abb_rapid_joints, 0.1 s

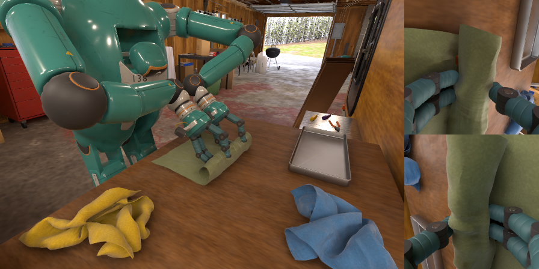R joints 65 31 -85 119 10 -96 -78, 429 -32 834, 74 0 -67, -67 -1 -74, 28, tips 0 -22 145, 12 23 147, -12 23 147. L joints 84 38 -108 125 -163 87 125, 429 82 835, 74 0 -67, 67 1 74, 28, tips 0 23 145, 12 -21 146, -12 -23 147. Torso joints 483. Base. Camera 655 -511 1138, -47 78 -41, 85 53 3
T_ROB_R: MoveAbsJ [64.9,30.8,-85.2,118.9,10.0,-96.4,-78.5], vmax, fine, tool0;
T_ROB_R: g_MoveTo 27.7;
T_ROB_R: Set_thumb [0.0,-21.9,145.2];
T_ROB_R: Set_index [11.5,22.8,147.3];
T_ROB_R: Set_middle [-11.5,23.0,147.4];
T_ROB_L: MoveAbsJ [84.5,37.8,-107.7,124.7,-163.0,87.3,124.7], vmax, fine, tool0;
T_ROB_L: g_MoveTo 28.3;
T_ROB_L: Set_thumb [0.0,22.9,144.9];
T_ROB_L: Set_index [11.5,-21.5,146.3];
T_ROB_L: Set_middle [-11.5,-23.5,147.0];
Set_torso [482.9];
Set_base [0.0,0.0,0.0];

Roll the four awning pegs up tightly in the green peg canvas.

T_ROB_R: MoveAbsJ [64.9,30.8,-85.1,118.9,10.3,-96.4,-78.5], vmax, fine, tool0;
T_ROB_R: g_MoveTo 13.0;
T_ROB_R: Set_thumb [0.0,-10.0,141.6];
T_ROB_R: Set_index [11.5,11.8,144.1];
T_ROB_R: Set_middle [-11.5,10.8,143.6];
T_ROB_L: MoveAbsJ [86.3,39.5,-104.3,123.3,-153.7,81.3,120.5], vmax, fine, tool0;
T_ROB_L: g_MoveTo 29.3;
T_ROB_L: Set_thumb [0.0,26.3,144.8];
T_ROB_L: Set_index [11.5,-26.8,146.3];
T_ROB_L: Set_middle [-11.5,-26.6,146.1];
